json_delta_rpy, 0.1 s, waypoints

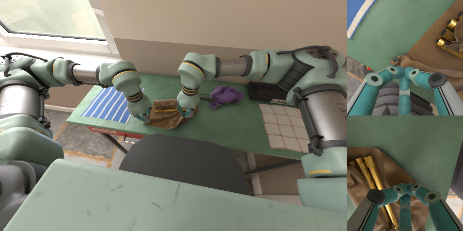R 413 7 796, 0 -1 -100, -87 49 0, 0, tips 0 -3 146, 3 5 148, -9 5 151. L 360 190 785, 1 -7 -100, 94 -33 3, 0, tips 0 7 146, 6 -5 147, -7 -5 146. Base. Head 10 56. Camera 96 14 1247, 55 10 -83, 17 -99 0

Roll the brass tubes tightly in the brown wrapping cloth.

{"right": {"position": {"x": 0.6, "y": -0.5, "z": -0.5}, "rotation": {"roll": 0.0, "pitch": 0.0, "yaw": -0.3}, "grip": 0.37, "thumb": {"thumb_x": 0.0, "thumb_y": 30.1, "thumb_z": -23.2}, "index": {"index_x": -36.2, "index_y": -24.5, "index_z": -39.1}, "middle": {"middle_x": 41.9, "middle_y": -24.3, "middle_z": -42.0}}, "left": {"position": {"x": 0.3, "y": -1.6, "z": -1.4}, "rotation": {"roll": -1.0, "pitch": -0.2, "yaw": -8.0}, "thumb": {"thumb_x": 0.0, "thumb_y": -3.1, "thumb_z": -1.7}, "index": {"index_x": -5.2, "index_y": 2.8, "index_z": -2.9}, "middle": {"middle_x": 4.0, "middle_y": 1.0, "middle_z": -1.5}}, "base": {"forward": 0.0, "left": -0.6, "turn_left": 0.0}, "head": {"pan": -0.3, "tilt": -0.1}}
